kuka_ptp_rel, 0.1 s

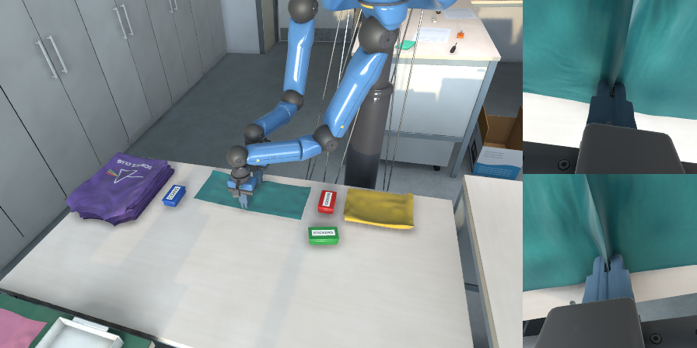R joints -34 12 88 0 -100 -11, 437 23 815, 0 0 -100, 71 -71 0, 4. L joints -11 18 79 0 -98 -124, 541 126 816, 0 0 -100, -71 70 0, 3. Torso joints 703. Base. Camera 823 1029 1713, -29 -72 -63, -90 43 -8

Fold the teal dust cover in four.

R: PTP_REL {A1 -0.03, A2 0.12, A3 0.78, A4 0.00, A5 -0.92, A6 0.02}
R: GRIP(0.0)
L: PTP_REL {A1 0.02, A2 0.06, A3 0.86, A4 0.01, A5 -0.93, A6 -0.02}
L: GRIP(5.4)
